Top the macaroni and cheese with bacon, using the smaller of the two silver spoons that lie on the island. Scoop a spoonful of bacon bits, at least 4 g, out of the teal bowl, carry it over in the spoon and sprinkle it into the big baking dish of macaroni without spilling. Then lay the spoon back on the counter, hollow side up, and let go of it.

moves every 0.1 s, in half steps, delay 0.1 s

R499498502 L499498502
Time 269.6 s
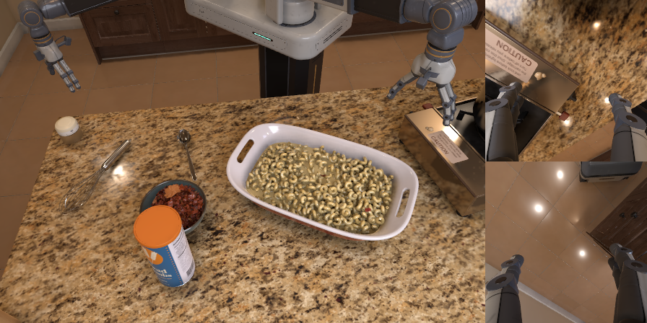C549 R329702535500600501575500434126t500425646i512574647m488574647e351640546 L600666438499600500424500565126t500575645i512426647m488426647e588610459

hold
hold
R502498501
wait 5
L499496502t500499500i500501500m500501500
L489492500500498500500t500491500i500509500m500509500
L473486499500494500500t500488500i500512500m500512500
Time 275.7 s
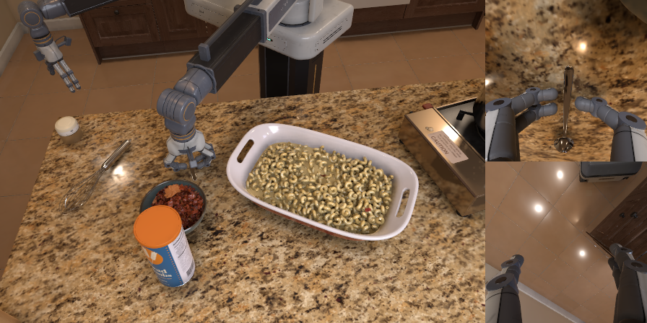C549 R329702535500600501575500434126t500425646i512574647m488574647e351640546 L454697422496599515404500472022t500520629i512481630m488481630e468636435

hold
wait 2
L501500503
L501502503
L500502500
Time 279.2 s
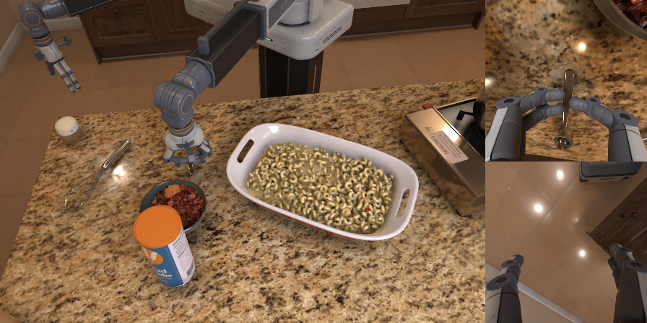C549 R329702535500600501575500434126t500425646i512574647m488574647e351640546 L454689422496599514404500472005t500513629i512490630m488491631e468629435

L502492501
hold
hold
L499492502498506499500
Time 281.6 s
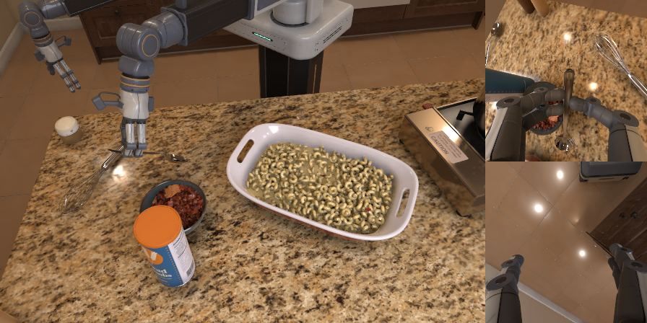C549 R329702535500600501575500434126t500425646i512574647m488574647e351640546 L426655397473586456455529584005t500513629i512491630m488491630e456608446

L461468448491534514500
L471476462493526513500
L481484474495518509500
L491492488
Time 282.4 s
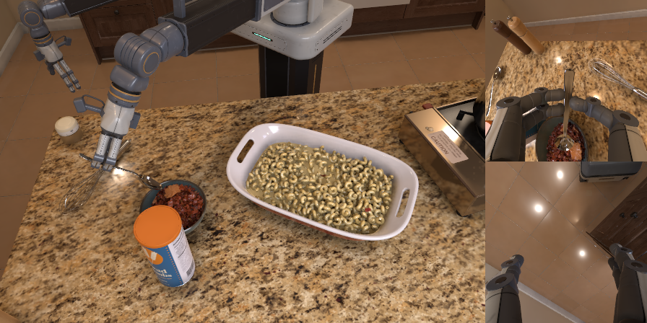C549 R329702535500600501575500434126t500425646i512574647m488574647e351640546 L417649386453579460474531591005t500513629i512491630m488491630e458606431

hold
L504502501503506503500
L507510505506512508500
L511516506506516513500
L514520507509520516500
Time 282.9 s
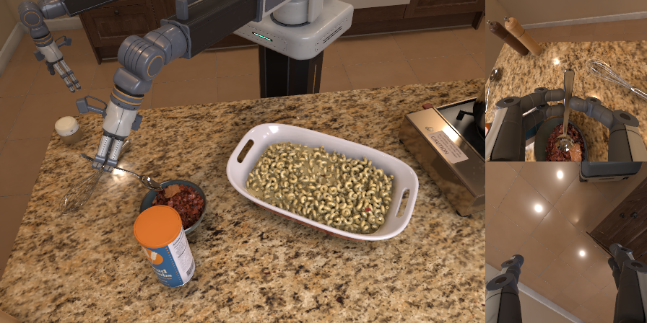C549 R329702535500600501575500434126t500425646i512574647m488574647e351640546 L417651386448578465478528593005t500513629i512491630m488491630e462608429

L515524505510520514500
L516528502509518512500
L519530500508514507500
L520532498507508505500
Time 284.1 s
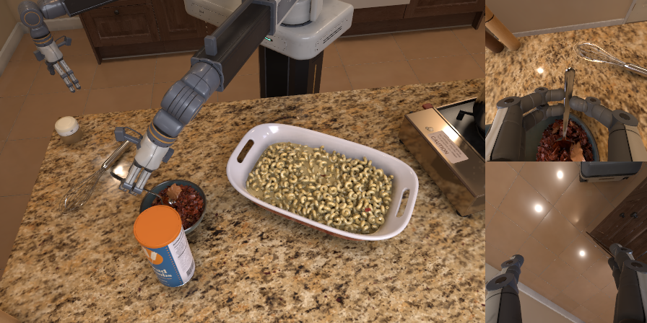C549 R329702535500600501575500434126t500425646i512574647m488574647e351640546 L427668386439577481494520598005t500513630i512491630m488491630e474623421

L503516510493512483500t500497498i500501500m500505498
L500514513493512483500
L499512515491512482500
L499512515491512482500
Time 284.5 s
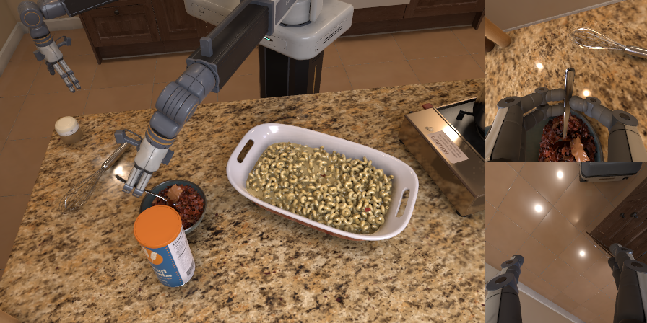C549 R329702535500600501575500434126t500425646i512574647m488574647e351640546 L428672388447583482506525597004t500513630i512491630m488492630e469623422

L500512513493512483500
L502512513495514485500
L501510515495516485500
L503508516495516485500
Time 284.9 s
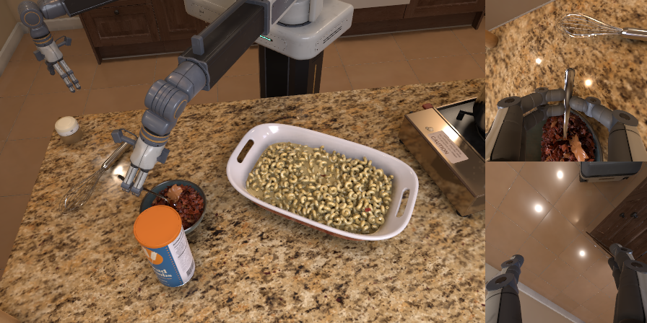C549 R329702535500600501575500434126t500425646i512574647m488574647e351640546 L427675391455588482518528594005t500513630i512491630m488492630e465623424

L505508515496516486500
L507506515496516486500
L507506515496518486500
L507504515496518486500
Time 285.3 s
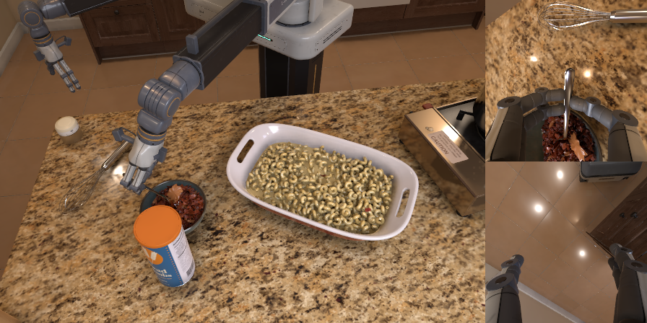C549 R329702535500600501575500434126t500425646i512574647m488574647e351640546 L428677393462591484531528591005t500513630i512491630m488492630e463623425

L507502515498518489500
L509498516498518489500
L509496516496518486500
L507498515496518486500
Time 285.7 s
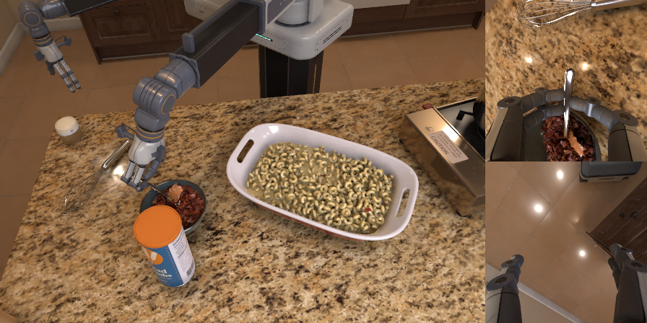C549 R329702535500600501575500434126t500425646i512574647m488574647e351640546 L430678397470594487547527584005t500513630i512491630m488492630e460623427

L505500515495516485500
L506500513493514483500
L504500512494514481500
L504500512494512481500
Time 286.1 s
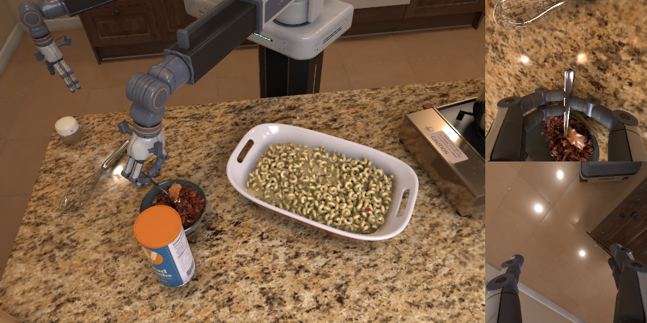C549 R329702535500600501575500434126t500425646i512574647m488574647e351640546 L431679400479597487559523577005t500513630i512491630m488492630e456622430

L506494513493514483500
L505486515493516483500
L502476511495512485500
L499470510493506489500
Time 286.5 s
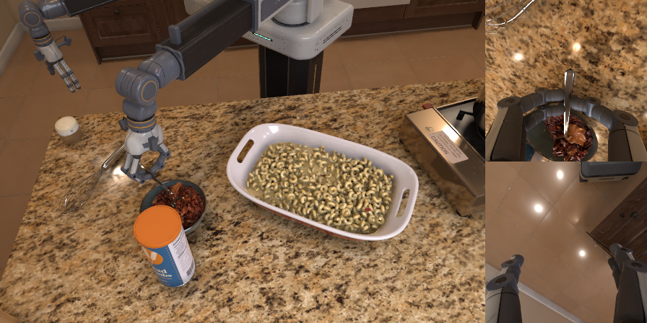C549 R329702535500600501575500434126t500425646i512574647m488574647e351640546 L432678402490598484570518569005t500513630i512491630m488492630e451620433

L495470507494504494500
L494476504
L497486501499500497500t500496497m500503498
hold
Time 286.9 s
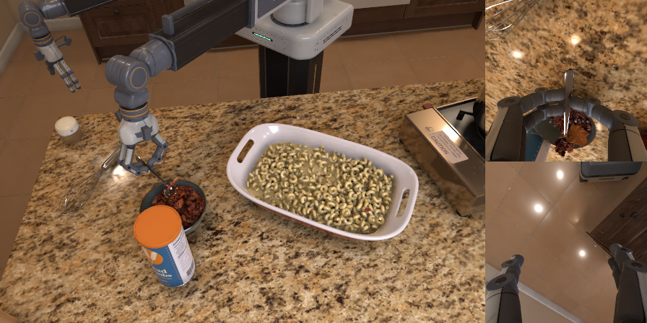C549 R329702535500600501575500434126t500425646i512574647m488574647e351640546 L432673403494598481572517567005t500513630i512491630m488492630e449617435

L501496503
hold
hold
hold
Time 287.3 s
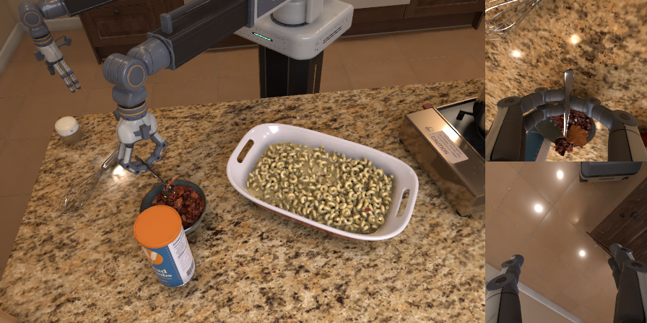C549 R329702535500600501575500434126t500425646i512574647m488574647e351640546 L431673403495598481572517567005t500513630i512491630m488491631e449616435

hold
hold
hold
L506494500500496500500
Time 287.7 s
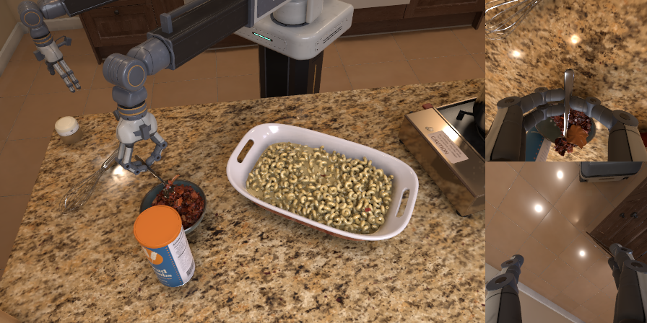C549 R329702535500600501575500434126t500425646i512574647m488574647e351640546 L431673403495598481572517567005t500513630i512491630m488491631e449616435

L513488500500490500500
L523480500500482500500
L532476499500476500500
L541472497500470500500
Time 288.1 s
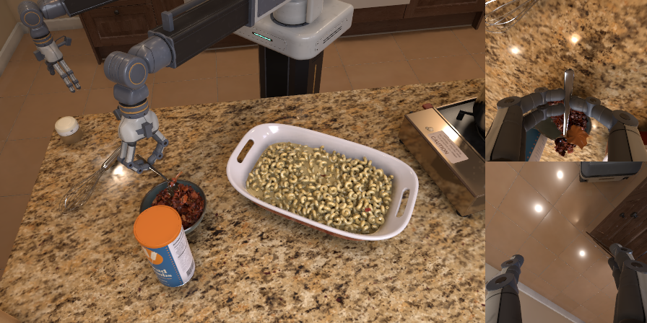C549 R329702535500600501575500434126t500425646i512574647m488574647e351640546 L435670403497598481565517574005t500513630i512491630m488491631e451614435

L546472495502466501500
L549474494502464501500
L553478493500462500500
L556484492500462500500
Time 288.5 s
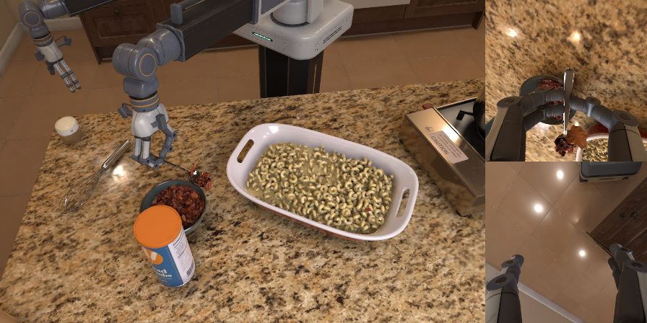C549 R329702535500600501575500434126t500425646i512574647m488574647e351640546 L443666402500598482548516586005t500513630i512491631m488491631e456610434

L556488492501464498500
L558492491501464498500
L563494490500464500500
L565494491502464501500
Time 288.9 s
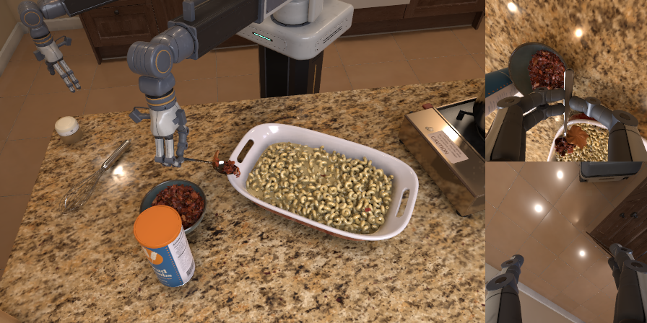C549 R329702535500600501575500434126t500425646i512574647m488574647e351640546 L457664400506598483519516597005t500513630i512491631m488491631e466608431

L567494490502462501500
L570494488500462500500
L571496491500464500500
L571496491498466499500
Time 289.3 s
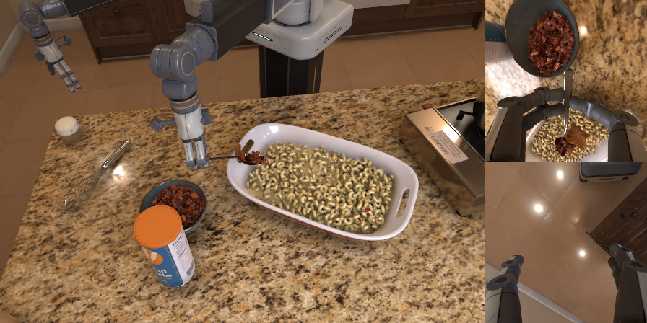C549 R329702535500600501575500434126t500425646i512574647m488574647e351640546 L469663397510599486495515599005t500513630i512491631m488491631e473608428

L567494490496468499500
L558494493492472499500
L546494495484478498500
L530494498475484498500
